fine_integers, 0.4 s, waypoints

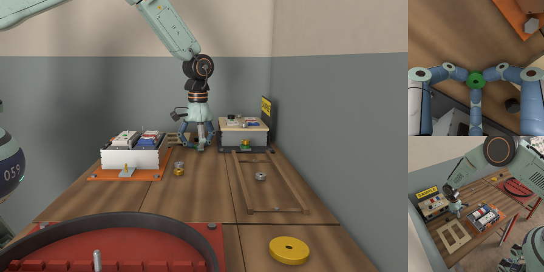R 522 206 -2, 0 0 -100, -13 99 0, 25, tips 0 -21 131, 18 10 131, -18 10 131. Base. Camera 464 -718 271, 8 97 -24, 100 -8 0
52227,20587,-180,2116,-31341,46,2474,0,-2078,13140,1760,954,13134,-1767,1002,13139,0,0,0

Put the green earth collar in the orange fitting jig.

51842,20062,2387,1980,-31331,60,997,0,-2033,13133,1511,881,13014,-1496,917,12994,0,14,2
